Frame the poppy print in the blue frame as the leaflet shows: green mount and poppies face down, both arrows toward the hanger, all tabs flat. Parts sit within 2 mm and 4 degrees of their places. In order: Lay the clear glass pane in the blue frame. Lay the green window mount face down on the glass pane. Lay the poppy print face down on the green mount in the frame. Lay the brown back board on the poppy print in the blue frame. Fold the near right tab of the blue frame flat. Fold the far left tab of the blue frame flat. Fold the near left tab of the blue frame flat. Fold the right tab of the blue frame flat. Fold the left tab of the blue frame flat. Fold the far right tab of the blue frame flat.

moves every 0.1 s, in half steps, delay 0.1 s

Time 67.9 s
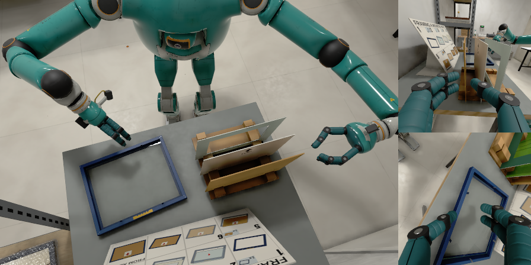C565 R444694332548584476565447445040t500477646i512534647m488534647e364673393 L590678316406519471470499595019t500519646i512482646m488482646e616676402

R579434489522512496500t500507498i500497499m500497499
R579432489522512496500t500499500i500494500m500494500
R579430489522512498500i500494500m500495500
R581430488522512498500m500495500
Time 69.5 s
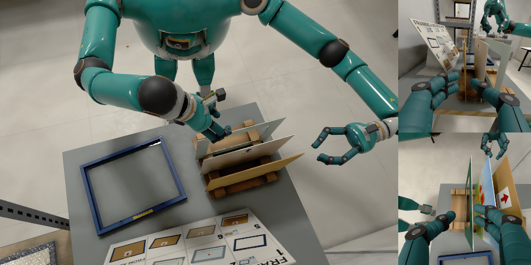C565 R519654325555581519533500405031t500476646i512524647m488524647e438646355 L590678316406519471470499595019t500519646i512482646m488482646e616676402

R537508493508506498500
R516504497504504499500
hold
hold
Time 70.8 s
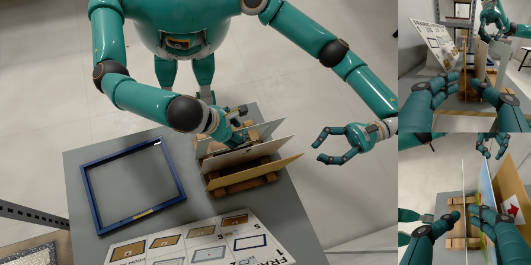C565 R531664325557579523528507404013t500485645i512513647m488515647e447650355 L590678316406519471470499595019t500519646i512482646m488482646e616676402

R507510505t500505500i500494500m500495500
Rt500505500i500494500m500495500
R500500500t500505500m500495500
Rt500500499i500499499m500495500
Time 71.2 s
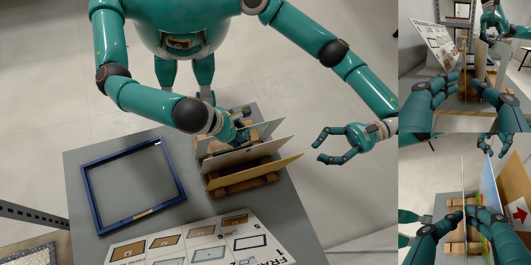C565 R533667326557579523528507404001t500490646i512507647m488509647e447652356 L590678316406519471470499595019t500519646i512482646m488482646e616676402

Rt500508496i500492496m500495497
Rt500517491i500485492m500489494
Rt500523487i500481490m500485492
hold
hold
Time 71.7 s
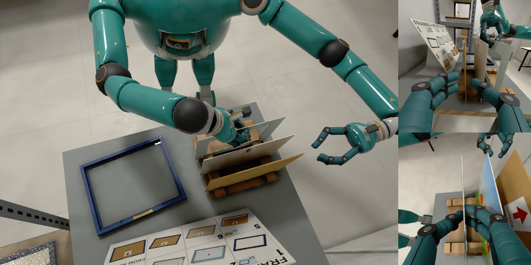C565 R533667326557579523528507404000t500493645i512506647m488506646e447652356 L590678316406519471470499595019t500519646i512482646m488482646e616676402

R500492500
R500482498
R500468498
R495458497498500498500
R477460498494500499500e477476498
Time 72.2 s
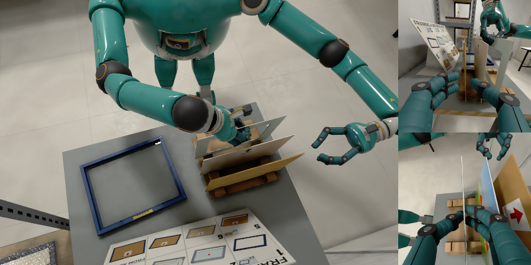C565 R533663325557579523528507404000t500493645i512506647m488506646e448650356 L590678316406519471470499595019t500519646i512482646m488482646e616676402

R453468501491500498500
R425484504487502496500
R405496504483502495500 L498498500
R395500506480500494500 L496492501500500498500
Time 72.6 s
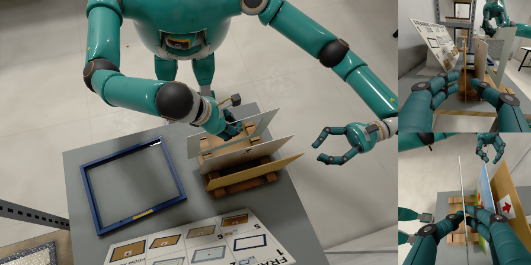C565 R524657325559579517528500404000t500493645i512506646m488506646e438649354 L590678316406519471470499595019t500519646i512482646m488482646e616676402

R396502508480500494500 L492480500503500493500
R396502508483500495500 L482456499505502483500
R395502506483500495500e395524526 L472434501507502474500
R395500506480500494500 L465418501510502469500
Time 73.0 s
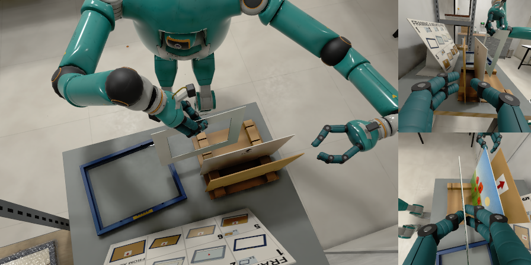C565 R502657326562578505526485405000t500493645i512506646m488506646e415657356 L588674316407525472471499596019t500519646i512482646m488482646e617672402

R394500508480500494500 L461412499512502467500
R396502508483500495500 L453422499514502467500
R399504505483500495500 L447438500514502467500
R411508503478500494500 L436464498512502467500
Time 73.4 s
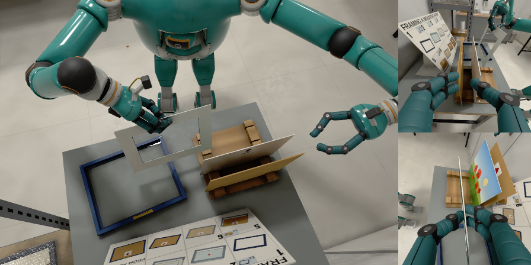C565 R479657327566575493525470408000t500493645i512506646m488506646e393662364 L579657316416548477472497596019t500519646i512482646m488482646e615658397

R423514503476500490500 L426484496512500465500
R440522497471498489500 L420498495514500465500
R456528494469498488500 L418504496514502467500
R464532493467498488500 L424512496512502469500
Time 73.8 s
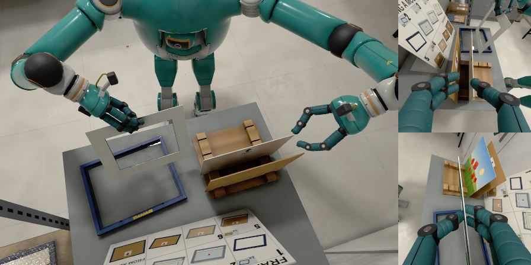C565 R462660326571567480522452415000t500493645i512506646m488506646e377669376 L564652315431570484472494596019t500519646i512482646m488482646e609649389

R466534490467498488500 L430516497511500473500
R466534490467496486500 L451512497508500480500
R466538490465496486500 L471508497504500487500
R467538488465496486500 L489504498501500496500
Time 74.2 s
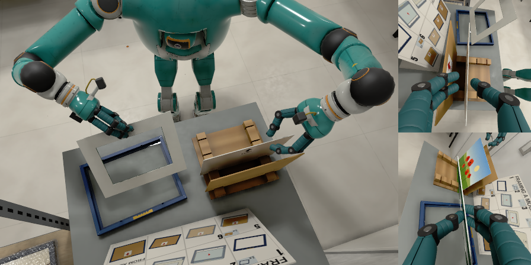C565 R454667324578554467518431430000t500493644i512506647m488506646e370681388 L550655315446584491471491595019t500519646i512482646m488482646e600645381

R467540486467496488500 L496502501
R466540484469496488500
R469536486469498488500e509560545
R478526490476498490500e509546535
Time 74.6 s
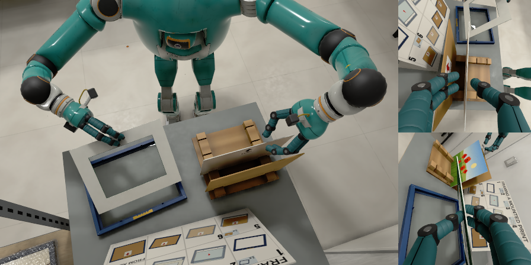C565 R447675321583537458512415449000t500493644i512506647m488506646e369696399 L549656314448585492471491595019t500519646i512482646m488482646e599645380

R485516495485500495500
R493508497
hold
R500500500500500500500
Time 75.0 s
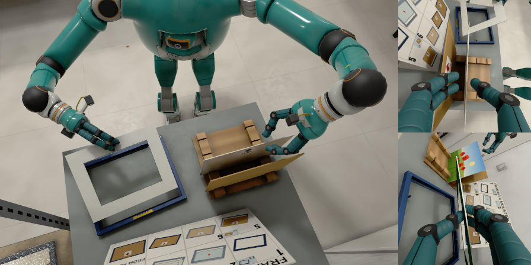C565 R444679319585527455508408461000t500493644i512506647m488506646e370703405 L549656314447585492471491595019t500519646i512482646m488482646e599645380

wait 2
R502502500 L498504500
R502506498500500498500 L496512503
R503510495 L494522503
R505516493501500496500 L491528504502502500500
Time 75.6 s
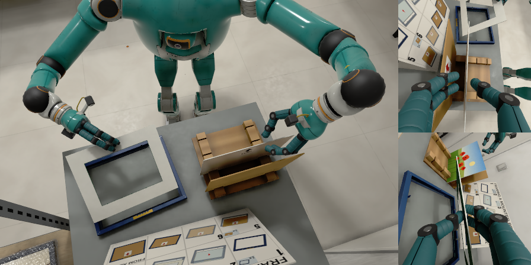C565 R444679319585527455508408461000t500493644i512506647m488506646e371703405 L548657315448585492471491595019t500519646i512482646m488482646e600646380

R504518491503500495500 L487534505
R504520489503502495500 L482536503
R504518491501502496500 L484532499
R505518493 L485526497
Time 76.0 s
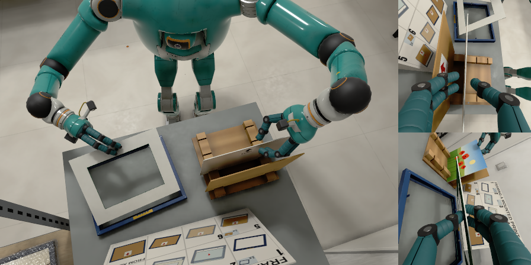C565 R445683317586525455505409459000t500493644i512506647m488506646e373706405 L546664315448585493472491595019t500519646i512482646m488482646e601650381

R503512493502500498500 L487518498
R501506496 L492510500
hold
R500502500 L500502500
